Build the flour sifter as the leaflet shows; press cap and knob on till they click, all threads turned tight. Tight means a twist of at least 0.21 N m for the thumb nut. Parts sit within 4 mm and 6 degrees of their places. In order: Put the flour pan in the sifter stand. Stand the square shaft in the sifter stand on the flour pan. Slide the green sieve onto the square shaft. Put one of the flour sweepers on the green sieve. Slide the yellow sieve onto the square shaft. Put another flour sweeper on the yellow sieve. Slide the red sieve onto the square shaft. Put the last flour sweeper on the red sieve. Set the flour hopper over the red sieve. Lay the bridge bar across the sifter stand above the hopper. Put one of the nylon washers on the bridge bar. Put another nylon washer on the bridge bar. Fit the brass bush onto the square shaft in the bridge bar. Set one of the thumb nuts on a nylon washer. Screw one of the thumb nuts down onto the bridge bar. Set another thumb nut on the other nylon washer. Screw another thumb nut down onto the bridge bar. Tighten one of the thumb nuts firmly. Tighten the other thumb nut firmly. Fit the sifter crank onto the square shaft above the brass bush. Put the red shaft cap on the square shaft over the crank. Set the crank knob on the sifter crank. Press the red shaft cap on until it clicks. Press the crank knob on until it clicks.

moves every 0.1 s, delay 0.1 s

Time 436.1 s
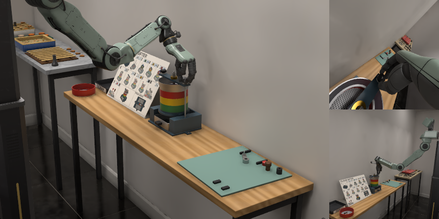C521 R523677826501600500571499430022t517533648i530577651m507571649r486551568e441640783

Rt502496500i500504500m500505500
Rt503493500i500508499m500512500r500498505
Rt502491500i500510499m501515501r500497508
Rt501496500i500506500m501510501r500497508
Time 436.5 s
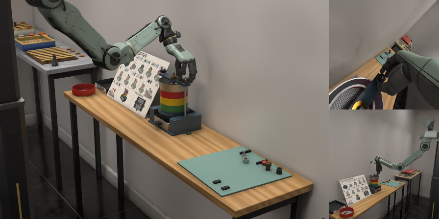C521 R523677827501600500571499430037t519527649i530584650m507582649r487549572e441640783

Ri500502500r500499507
Rt500501500
Rt500501500
Rr500500501
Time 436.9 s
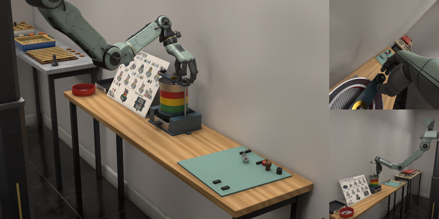C521 R523677827501600500571499430041t520526649i530586650m508586649r487548579e441640783

hold
Rr500500501
hold
R501496500500501501500
R502488501500503501500
R502482502500502501500
R501482502
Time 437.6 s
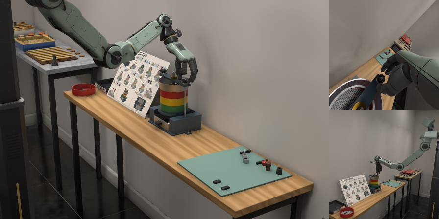C521 R523674827500600500569500428041t520526649i530586650m508586649r486548580e443638785

R500486500
hold
R500499500
hold
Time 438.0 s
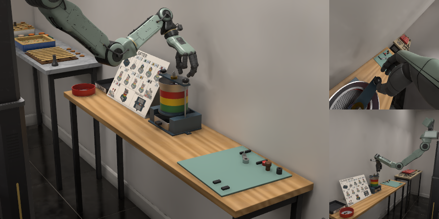C521 R523669827500600500570500428041t520526649i530586650m508586649r486548580e443637785

hold
Ri500501500m500499500
Rt500492502i499510503m499489494
Rt499479502i495524502m498478478
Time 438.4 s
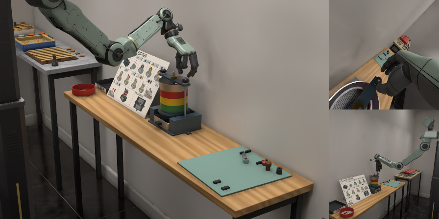C521 R523669827500600500570500428043t520525649i530589651m508583648r486548580e443636786

Rt500468500i495529500m499469456
Rt500469497i491528496m501479450
Rm501491466
Rm501498487
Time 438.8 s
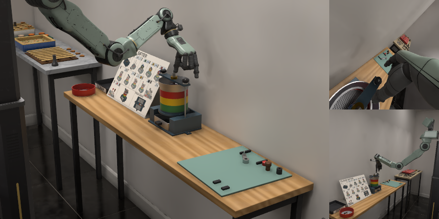C521 R523669827500600500570500428081t519488648i521624649m508553593r486548580e443636785

Rm500500495
hold
R494500498500498500500t500503501i499496501
R481502493500495500500t500506501i499493501
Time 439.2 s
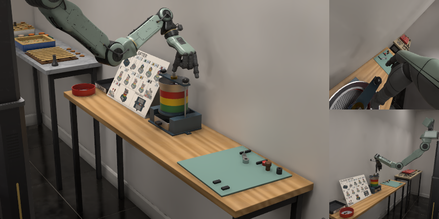C521 R522669827500600500570500429082t519487648i520623649m508553590r486548580e443637785

R470504491500489500500t500509501i499491501
R464505490500482500500t500510500i500492499
R462506490500478500500t500511500
R461507493500473500500t500511500
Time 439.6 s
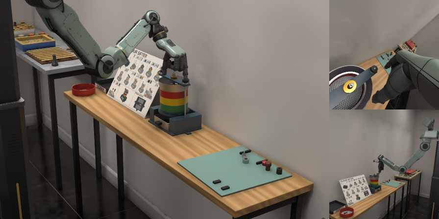C521 R508671823500600500586500448062t519500649i519609651m508553589r486548580e430651775

R460508495500469500500t500511500i500497499
R461509497500468501500t500511500i500493500
R463510499500468501500t500511500i500490500
R466510503500468500500t500511500i500489500
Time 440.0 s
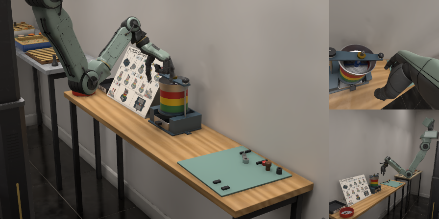C521 R490675822500600500600500494045t519513649i520603650m508553589r486548580e416662760

R467511505500468500500t500510500i500489500
R469512508500467501500t500509500i500489500
R470512509500467501500t500509500i500489500
R471512511500468501500t500499500i500498500
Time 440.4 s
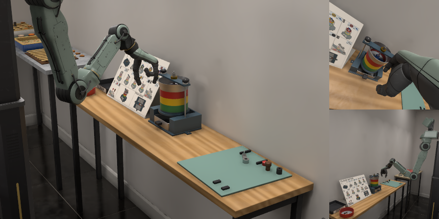C521 R476680825501600499590500543027t519525649i520589650m508553589r486548580e407666749

R471513513501468501500t501510498i501488498m500500498r500500498
R472514515501467501500t500499500i500498500m500500501r500501500
R472514516501467501500t500503500i500497500m500500501r500500501
R471514517501468501500t500507499i500494499m501500500r500500499
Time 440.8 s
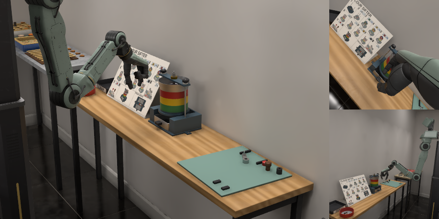C521 R464685831501600499559500581022t520528648i520584650m508552589r486549580e403667743

R469516518500468501500t500499500i500501500m500500501r500499500
R465518519500468501500t500503500i500497500m500501500
R463518519500468501500t501513497i502488497m500500498r500501498
R460518518500473502500t500499500i499502500m499500500r500501500
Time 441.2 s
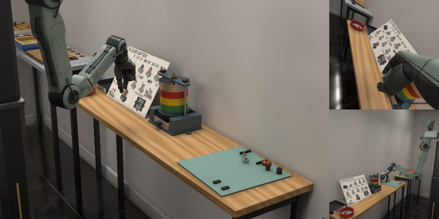C521 R449692839502600499514500599013t520534648i521579649m508553589r486548579e403667744

R458517516500479502500i499505501m500500501r500500501
R464514512500488501500
R472511508t500496501
R484506503500499501500
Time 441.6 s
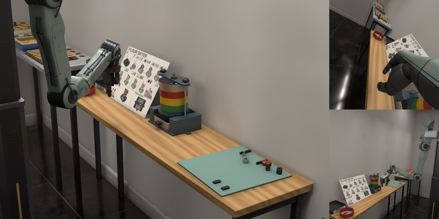C521 R433699845501600499493501600019t520530648i520583650m508553590r487548580e400668743

R495502501
R500500501501500501500
hold
hold
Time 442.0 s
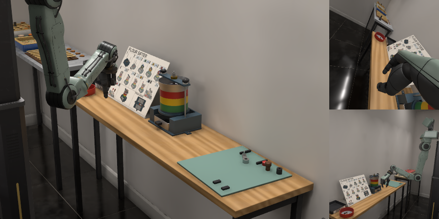C521 R432699845501600500493500600020t520529649i520583650m508553590r487548580e400668743

B500500494
B500500482
B500500468
R502500499 B500500456
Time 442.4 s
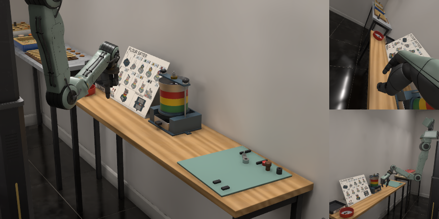C521 R438699842501600500498500600020t520529649i520583650m508553590r487548580e401668742

B500500448
R501500499 B500500444
B500500444
B500500446
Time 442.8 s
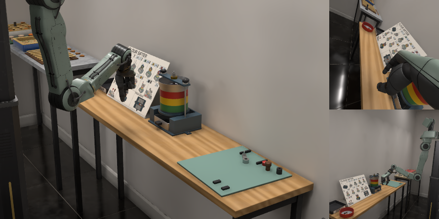C521 R457699830500600500514500599020t520529649i520583650m508553590r487548580e404668737

B500500453
B500500463
B500500475
R499500501 B500500488
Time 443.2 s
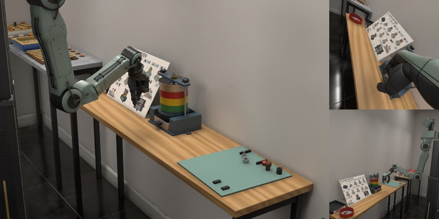C521 R470699820500600500526500597020t520529649i520583650m508553590r487548580e406668734

B503500494
R499500501 B508500490
B515500480
B522499470
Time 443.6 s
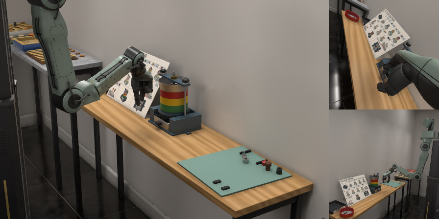C521 R476699817501600500529500596020t520529649i520583650m508553590r487548580e410668733

R503501499 B528499461
B534499455
B538498449
B542498442
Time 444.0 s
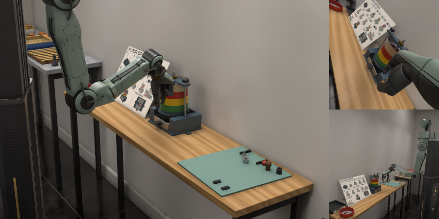C521 R503699805501600500542500591020t520529649i520583650m508553590r487548580e426668731

R501500499 B544498439
B546497437
B547497435
R500499499500501500500 B547497437
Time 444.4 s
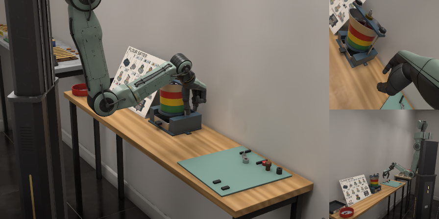C521 R537699781500600500559500581020t520529649i520583650m508553590r487548580e447668724

B546497439
R500500500500500500500 B543497442
B540498447
R499499500 B535498453
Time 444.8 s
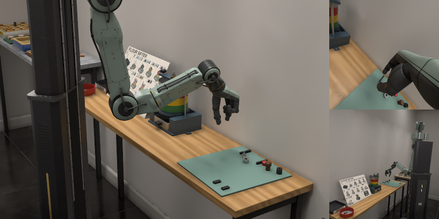C521 R565699753500600500573500568020t520529649i520583650m508553590r487548580e465668713

B530498459
B525499467
B519499477
R499500501 B512499484
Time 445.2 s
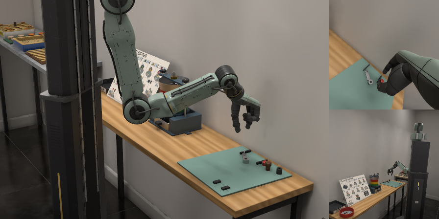C521 R578699735500600500580500560020t520529649i520583650m508553590r487548580e475668706

R498500502
R498499502
hold
hold
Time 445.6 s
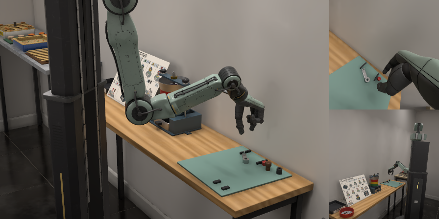C521 R579699734500600500580500560020t520529649i520583650m508553590r487548580e476668705

hold
R501508502499491499500 B500500500
R500515504498480498500
R500516505497472497500
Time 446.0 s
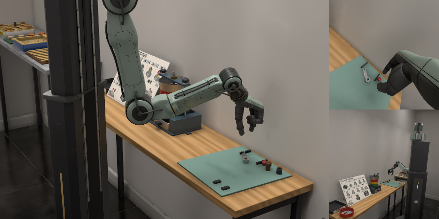C521 R579702734502600498571500571020t520529649i520583650m508553590r487548580e478668705

R501515505497468496500
R501514504498465496500
R500513503499464496500
R500513502499462495500
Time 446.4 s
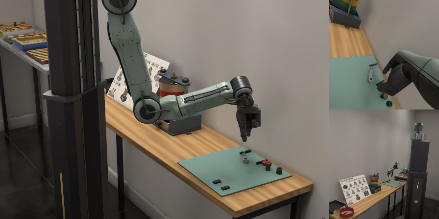C521 R580709736510600497526500596020t520529649i520583650m508553590r487548580e487666704

R500513503500461494500
R500513503501461494500
R500513502501461495500
R501513501501461495500
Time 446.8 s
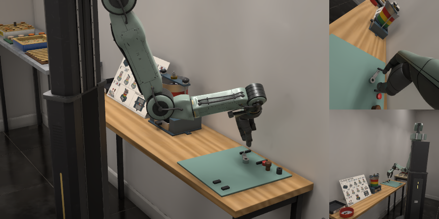C521 R580714738518598506467500595020t520529649i520583650m508553590r487548580e499662705

R501513502502461495500
R501514502503462496500
R502515502504463497500
R503516503504466497500
